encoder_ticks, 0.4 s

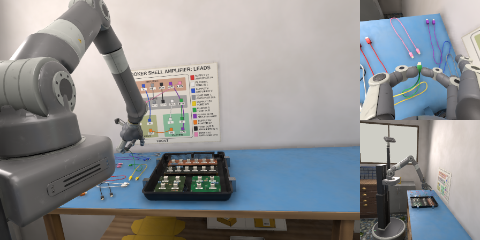R joints -30 48 -10 107 80 38 -71, 592 340 106, 17 55 -82, 98 0 20, 5, tips 0 -16 158, 30 94 177, 0 12 161, -30 95 176. Torso joints 892. Base. Camera -128 -424 437, 85 50 -19, 49 -87 -8
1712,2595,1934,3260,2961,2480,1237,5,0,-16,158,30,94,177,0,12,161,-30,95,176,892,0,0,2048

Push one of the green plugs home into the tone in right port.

1531,2434,1789,3273,2661,2395,1469,0,0,-6,152,30,95,177,0,-4,151,-30,95,176,892,0,0,2048
